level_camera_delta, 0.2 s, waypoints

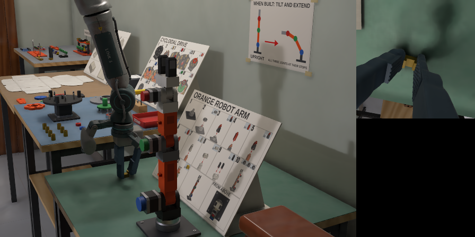R -171 552 1320, -4 100 8, -89 0 -45, 19. Base. Camera 567, 0 27 96, 100 0 0

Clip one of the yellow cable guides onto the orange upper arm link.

R500500500500500500481 B500500500
